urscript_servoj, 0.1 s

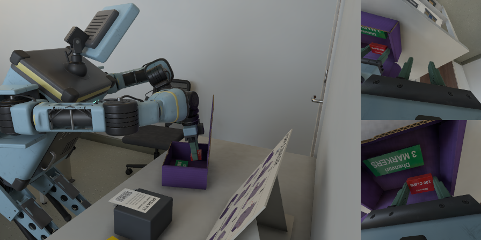R joints 128 3 -93 73 -96 83 -115, 594 41 61, 21 2 -98, -9 100 1, 58. L joints 137 49 -88 128 77 -92 84, 492 198 146, 46 5 -88, -10 100 0, 40. Torso joints 309. Base. Camera 733 -1002 510, -18 94 -29, 98 20 4
servoj([2.2337, 0.0562, -1.6203, 1.2671, -1.6710, 1.4553, -2.0084]) # right
rq_move(119) # right
servoj([2.3979, 0.8576, -1.5415, 2.2422, 1.3455, -1.5976, 1.4701]) # left
rq_move(163) # left
set_torso([0.309])
set_base([0.000, 0.000, 0.0000])

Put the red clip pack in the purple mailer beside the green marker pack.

servoj([2.1845, 0.0586, -1.6509, 1.2740, -1.7108, 1.4081, -1.9958]) # right
rq_move(129) # right
servoj([2.3978, 0.8585, -1.5413, 2.2429, 1.3455, -1.5972, 1.4700]) # left
